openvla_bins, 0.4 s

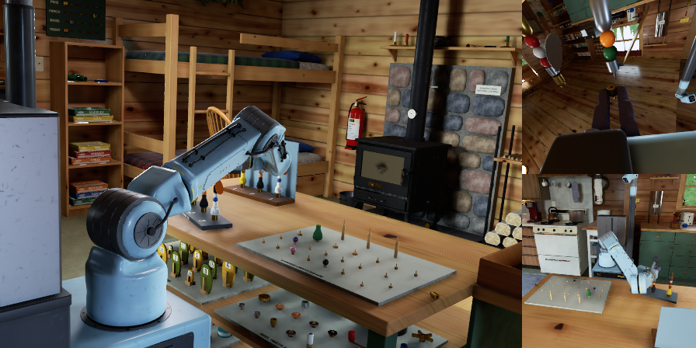R -151 -47 1563, -98 -2 -21, 20 20 -96, 11. Base. Camera 432, 6 -98 -19

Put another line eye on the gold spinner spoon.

130 135 124 128 128 128 0 128 128 128
